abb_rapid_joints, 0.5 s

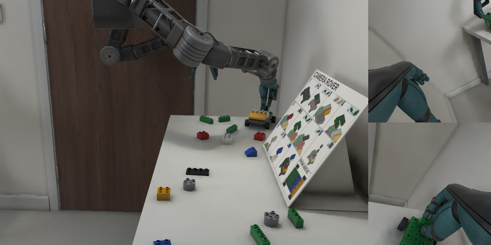R joints 46 33 -65 77 73 -47 -28, 580 -108 63, -2 1 -100, 52 86 0, 12, tips 16 32 124, 24 59 126, 6 59 125, -10 41 61. L joints -27 11 -4 139 1 -74 11, 361 232 121, 1 0 -100, -100 0 -1, 96, tips 15 12 123, 21 -106 124, 4 -106 125, -13 -107 122. Torso joints 385. Base. Camera 158 -1616 449, 6 96 -29, 100 -6 1
T_ROB_R: MoveAbsJ [46.4,33.0,-64.6,77.2,73.1,-47.4,-27.9], vmax, fine, tool0;
T_ROB_R: g_MoveTo 12.0;
T_ROB_R: Set_thumb [15.8,32.1,124.3];
T_ROB_R: Set_index [23.8,58.8,125.8];
T_ROB_R: Set_middle [6.2,59.3,125.1];
T_ROB_R: Set_ring [-9.7,40.8,60.8];
T_ROB_L: MoveAbsJ [-27.4,10.9,-3.6,138.9,1.2,-73.7,11.1], vmax, fine, tool0;
T_ROB_L: g_MoveTo 96.0;
T_ROB_L: Set_thumb [15.0,12.0,123.1];
T_ROB_L: Set_index [21.1,-105.7,124.2];
T_ROB_L: Set_middle [4.0,-106.2,125.3];
T_ROB_L: Set_ring [-12.6,-106.9,121.5];
Set_torso [385.3];
Set_base [0.0,0.0,0.0];

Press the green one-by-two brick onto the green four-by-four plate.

T_ROB_R: MoveAbsJ [45.4,32.9,-64.8,76.7,72.8,-46.4,-28.4], vmax, fine, tool0;
T_ROB_R: g_MoveTo 0.0;
T_ROB_R: Set_thumb [17.8,53.2,117.3];
T_ROB_R: Set_index [21.8,48.6,121.7];
T_ROB_R: Set_middle [6.2,51.0,122.1];
T_ROB_R: Set_ring [-9.7,42.1,57.6];
T_ROB_L: MoveAbsJ [-27.6,10.9,-3.5,139.0,1.2,-73.7,11.1], vmax, fine, tool0;
Set_base [-0.2,0.0,0.0];
